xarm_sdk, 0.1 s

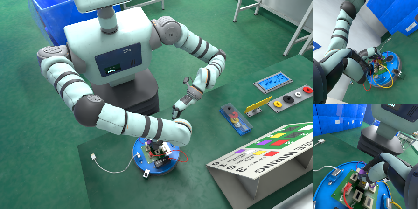R 403 -9 58, 0 -40 -92, -100 -1 0, 6, tips 14 25 105, 13 48 106, 6 38 53. L 391 114 124, 13 -39 -91, -32 85 -41, 0, tips 18 -37 68, 15 -39 104, 5 -37 63. Base. Camera 774 -98 771, -59 22 -78, 42 91 -6
right.set_servo_cartesian([403.2, -9.3, 57.5, -180.0, -23.6, -89.4])
right.set_gripper_position(58)
right.move_thumb(13.5, 24.8, 105.1)
right.move_index(13.4, 47.6, 105.6)
right.move_middle(5.6, 38.3, 52.8)
left.set_servo_cartesian([391.1, 114.4, 124.1, -155.5, -0.6, -159.9])
left.set_gripper_position(0)
left.move_thumb(17.9, -36.8, 67.7)
left.move_index(15.1, -38.6, 104.1)
left.move_middle(4.9, -36.8, 62.7)
base.move(0.0, 0.0, 0.0)

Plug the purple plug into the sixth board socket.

right.set_servo_cartesian([400.4, -9.3, 59.1, -180.1, -23.6, -89.3])
right.set_gripper_position(0)
right.move_thumb(14.5, 44.9, 97.8)
right.move_index(17.0, 29.9, 98.0)
right.move_middle(5.6, 37.7, 53.4)
left.set_servo_cartesian([390.9, 114.5, 124.2, -155.5, -0.5, -159.9])
left.move_thumb(18.1, -36.7, 67.5)
left.move_index(14.8, -40.3, 104.5)
left.move_middle(4.9, -36.8, 62.6)
base.move(0.0, 0.1, 0.0)
